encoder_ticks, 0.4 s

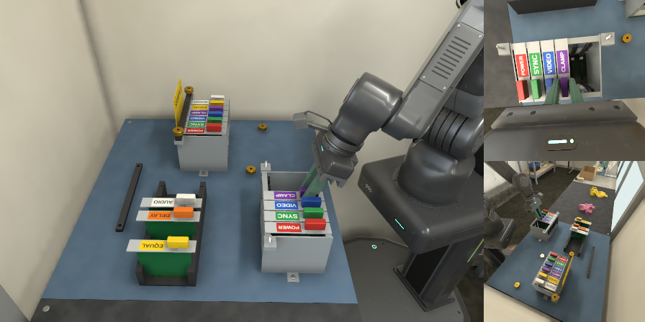R joints -20 16 124 -27 27 63, 416 21 134, 31 -11 -94, -33 -94 0, 19. Torso joints 426. Camera 713 471 650, -25 -72 -64, -95 32 1
1816,2227,3464,1736,2358,2763,19,426

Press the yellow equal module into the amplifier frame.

1817,2197,3416,1793,2428,2696,28,427
